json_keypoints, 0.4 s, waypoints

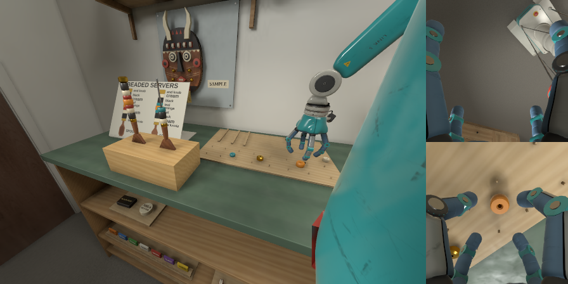R 183 -585 865, -1 0 -100, -35 94 0, 59, tips 0 -36 123, 36 0 123, 0 36 123, -36 0 123. L 454 161 1274, 0 0 -100, 0 -100 0, 126, tips 0 73 123, 73 0 123, 0 -73 123, -73 0 123. Base. Head -49 26. Camera 137 -69 1103, 59 -68 -44, -75 -66 0
{"right": {"points": [184.1, -584.9, 984.9, 197.0, -621.9, 864.8, 169.8, -547.8, 865.0], "thumb": [0.0, -36.1, 123.2], "index": [36.4, 0.0, 123.3], "middle": [0.0, 36.2, 123.4], "ring": [-35.6, 0.0, 123.2]}, "left": {"points": [454.0, 160.8, 1393.9, 453.9, 87.5, 1274.1, 454.5, 233.6, 1273.7], "thumb": [0.0, 72.7, 123.1], "index": [72.8, 0.0, 123.1], "middle": [0.0, -72.8, 123.1], "ring": [-72.8, 0.0, 123.1]}, "base": [0.0, 0.0, 0.000], "head": [-0.849, 0.451]}

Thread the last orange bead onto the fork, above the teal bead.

{"right": {"points": [184.7, -583.8, 981.6, 197.3, -620.2, 861.5, 170.6, -547.5, 861.7], "thumb": [0.0, -33.7, 123.1], "index": [34.0, 0.0, 123.2], "middle": [0.0, 33.8, 123.4], "ring": [-33.3, 0.0, 123.2]}, "base": [0.1, 0.0, 0.000]}
